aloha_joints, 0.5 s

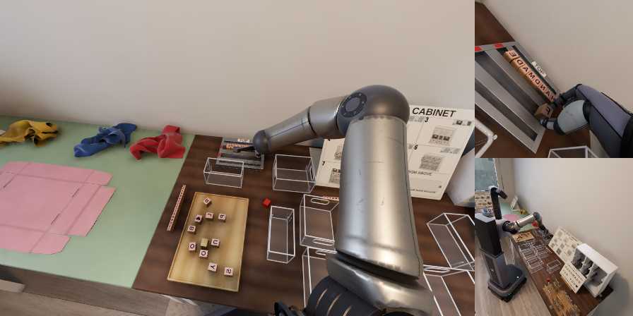R joints 124 32 15 95 62 34 -70, 576 -282 42, 3 -2 -100, 86 -50 4, 9, tips 13 24 104, 13 54 105, 6 38 53, -8 36 46. Torso joints 702. Base. Head -20 49. Camera 124 -28 612, 62 -22 -76, -34 -94 0
[2.163, 0.561, 0.258, 1.658, 1.081, 0.591, -1.216, 0.11, 0.013, 0.024, 0.104, 0.013, 0.054, 0.105, 0.006, 0.038, 0.053, -0.008, 0.036, 0.046, 0.702, 0.000, 0.000, 0.000, -0.349, 0.856]

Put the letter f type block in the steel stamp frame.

[2.135, 0.573, 0.256, 1.651, 1.038, 0.585, -1.184, 0.00, 0.014, 0.034, 0.102, 0.015, 0.043, 0.102, 0.006, 0.038, 0.053, -0.008, 0.036, 0.047, 0.702, 0.000, 0.000, 0.000, -0.346, 0.855]
